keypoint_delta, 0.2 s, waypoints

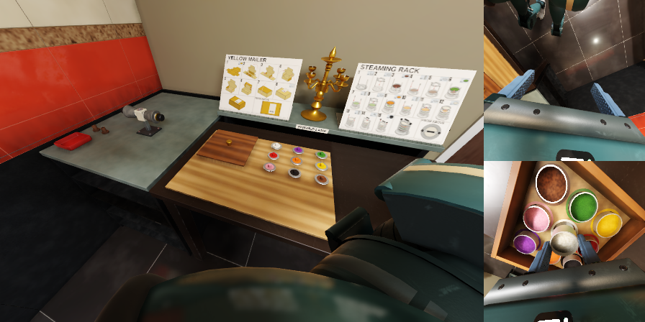R 625 403 243, 0 100 0, -47 0 88, 51. L -320 68 2, 0 100 0, -87 0 -50, 110. Base. Head -30 42. Camera 487, 0 67 74, 100 0 0

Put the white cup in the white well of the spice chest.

R500506500495499509505499491 B500500500 E501500
